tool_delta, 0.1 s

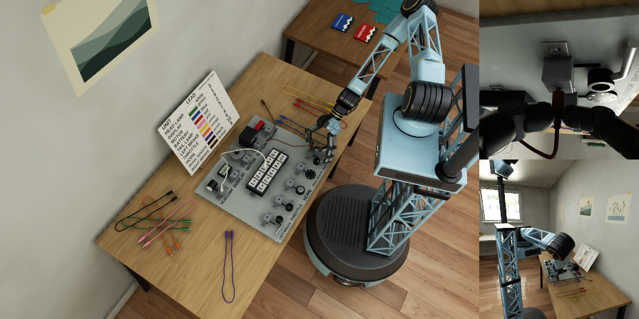R 358 1588 1049, -50 72 -48, 71 4 -70, 6, tips 0 -16 158, 30 94 176, 0 13 160, -30 94 176. Base. Camera 1657, 0 85 53, 100 0 0

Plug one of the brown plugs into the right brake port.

R492500499497521501504t500497500i500501499m500503500r500501499
